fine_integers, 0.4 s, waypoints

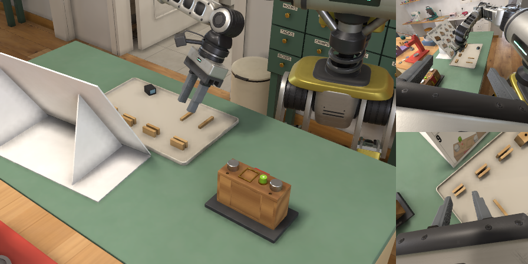R 370 -326 114, 34 -33 -88, -70 -72 0, 40. L 268 106 363, 9 -96 -26, -92 1 -38, 110. Base. Camera 1322 32 734, -78 -27 -57, -33 94 0
36999,-32570,11370,26665,-10845,6743,4009,26778,10584,36332,12323,-16912,13888,11000,0,0,0

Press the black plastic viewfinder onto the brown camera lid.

31194,-38642,10308,22761,-16191,5740,4009,26790,10584,36332,12329,-16913,13887,11000,13,1,-1
